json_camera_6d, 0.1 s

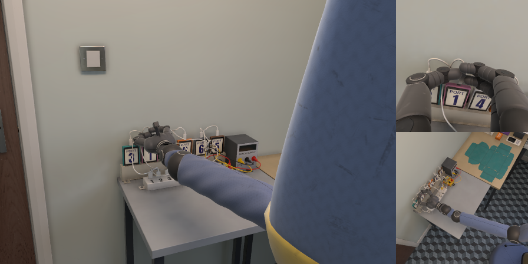R -185 5 1296, -39 -27 88, 91 -24 33, 0, tips 0 -12 159, 15 4 156, -15 15 161. Base. Camera 602, 4 -95 -31
{"arm": {"position": [-0.185, 0.005, 1.296], "rotation": [-0.123, -0.932, -0.341, 0.912, -0.242, 0.332], "gripper": 0.000, "thumb": [0.000, -0.012, 0.159], "index": [0.015, 0.004, 0.156], "middle": [-0.015, 0.015, 0.161]}, "base": [0.000, 0.000, 0.000]}

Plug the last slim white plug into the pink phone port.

{"arm": {"position": [-0.188, 0.006, 1.305], "rotation": [-0.123, -0.933, -0.339, 0.912, -0.241, 0.333], "gripper": 0.000, "thumb": [0.000, -0.003, 0.153], "index": [0.015, 0.003, 0.156], "middle": [-0.015, 0.003, 0.155]}, "base": [0.000, 0.000, 0.000]}
